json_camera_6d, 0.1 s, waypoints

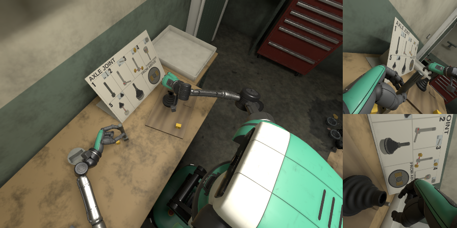R 3 -174 952, 23 -22 95, -90 -43 12, 21, tips 15 22 125, 15 72 125, 7 43 74, -10 40 66, -21 39 60. L -233 82 791, 82 -22 52, 44 83 -35, 12, tips 15 -32 124, 23 -59 125, 6 -59 125, -10 -43 56, -22 -42 51. Base. Camera 867, 9 -46 -88
{"right": {"position": [0.003, -0.174, 0.952], "rotation": [-0.378, 0.876, 0.298, -0.897, -0.426, 0.116], "gripper": 0.021, "thumb": [0.015, 0.022, 0.125], "index": [0.015, 0.072, 0.125], "middle": [0.007, 0.043, 0.074], "ring": [-0.010, 0.040, 0.066], "little": [-0.021, 0.039, 0.060]}, "left": {"position": [-0.233, 0.082, 0.791], "rotation": [0.354, -0.518, -0.779, 0.444, 0.826, -0.347], "gripper": 0.012, "thumb": [0.015, -0.032, 0.124], "index": [0.023, -0.059, 0.125], "middle": [0.006, -0.059, 0.125], "ring": [-0.010, -0.043, 0.056], "little": [-0.022, -0.042, 0.051]}, "base": [0.000, 0.000, 0.000]}

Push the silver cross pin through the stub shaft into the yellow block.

{"right": {"position": [0.005, -0.171, 0.963], "rotation": [-0.378, 0.876, 0.298, -0.897, -0.427, 0.115], "gripper": 0.021, "thumb": [0.015, 0.022, 0.125], "index": [0.015, 0.073, 0.125], "middle": [0.006, 0.043, 0.075], "ring": [-0.010, 0.040, 0.066], "little": [-0.021, 0.039, 0.059]}, "left": {"position": [-0.233, 0.081, 0.790], "rotation": [0.354, -0.517, -0.779, 0.444, 0.826, -0.347], "gripper": 0.000, "thumb": [0.019, -0.052, 0.116], "index": [0.021, -0.049, 0.121], "middle": [0.005, -0.048, 0.120], "ring": [-0.010, -0.041, 0.057], "little": [-0.022, -0.042, 0.051]}, "base": [0.000, 0.000, 0.000]}
